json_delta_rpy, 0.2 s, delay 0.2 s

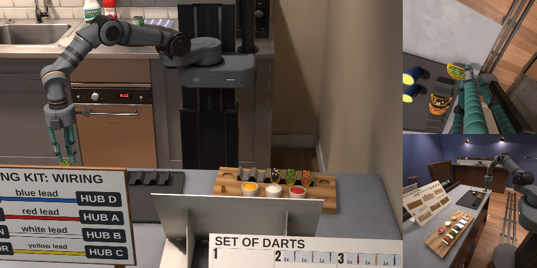R 505 -446 944, 1 0 -100, -42 -91 -1, 37. Base. Camera 2099 204 1917, -87 -10 -48, -10 100 -3

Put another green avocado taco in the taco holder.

{"arm": {"position": {"x": -0.1, "y": 44.4, "z": 11.2}, "rotation": {"roll": 0.0, "pitch": -0.1, "yaw": -1.0}, "grip": 0.26}}
